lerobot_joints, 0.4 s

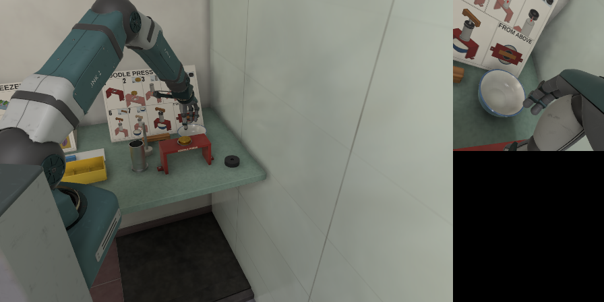R joints 13 56 79 8 0, 738 -141 974, 0 0 -100, 97 -23 0, 57, tips 15 11 125, 21 83 126, 4 82 125. Torso joints 761. Base. Camera -315 -331 1525, 84 3 -54, 5 -100 2
{"j1.pos": 13.0, "j2.pos": 55.7, "j3.pos": 79.2, "j4.pos": 8.3, "j5.pos": 0.0, "grip.pos": 59, "thumb_x.pos": 15.2, "thumb_y.pos": 10.9, "thumb_z.pos": 124.7, "index_x.pos": 21.4, "index_y.pos": 82.5, "index_z.pos": 125.7, "middle_x.pos": 3.7, "middle_y.pos": 82.4, "middle_z.pos": 125.4, "t1.pos": 761.3, "forward.pos": 0.0, "left.pos": 0.0, "turn_left.pos": 0.0}

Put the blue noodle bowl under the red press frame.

{"j1.pos": 12.2, "j2.pos": 65.7, "j3.pos": 62.1, "j4.pos": 15.1, "j5.pos": -0.2, "grip.pos": 60, "thumb_x.pos": 15.3, "thumb_y.pos": 10.2, "thumb_z.pos": 124.7, "index_x.pos": 21.3, "index_y.pos": 83.3, "index_z.pos": 125.7, "middle_x.pos": 3.8, "middle_y.pos": 83.2, "middle_z.pos": 125.5, "t1.pos": 761.4, "forward.pos": -0.1, "left.pos": 0.0, "turn_left.pos": 0.0}
